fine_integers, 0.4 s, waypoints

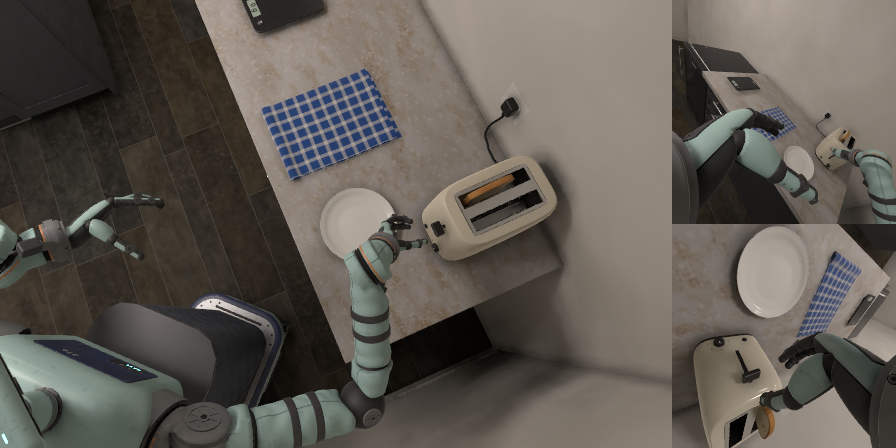R 540 -464 212, 48 -76 -45, 50 65 -57, 47, tips 13 9 105, 18 69 106, 3 69 106. L 333 -35 425, 14 -92 -35, -93 -25 27, 81, tips 13 10 103, 18 -89 104, 3 -89 105. Camera 314 -378 1114, 20 8 -98, 37 -93 0
53981,-46429,21176,3508,21804,-10215,4747,1278,904,10459,1778,6892,10561,347,6930,10553,33263,-3493,42454,17384,-10940,9316,8060,1268,1025,10334,1784,-8896,10429,341,-8945,10527

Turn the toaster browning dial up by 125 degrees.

53024,-49232,11346,1124,22433,-15140,4731,1284,887,10459,1775,6912,10562,350,6936,10549,33317,-3499,42445,17376,-10938,9326,8060,1268,1025,10334,1784,-8896,10429,341,-8945,10527
